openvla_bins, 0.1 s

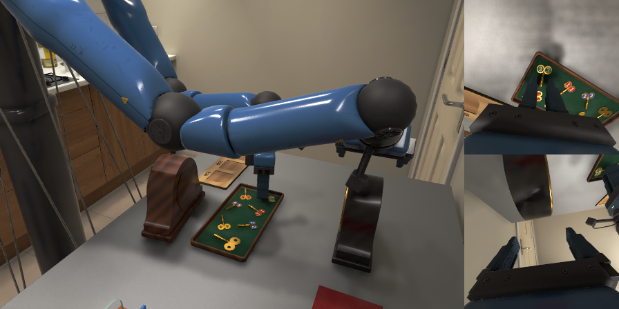R 267 -1 646, 30 27 92, -92 -18 35, 94. L 78 93 869, -1 90 44, -9 44 -90, 20. Base. Camera 493, 0 -90 -44

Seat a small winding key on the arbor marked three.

128 128 128 128 128 128 255 128 131 129 128 128 128 44 128 128 128
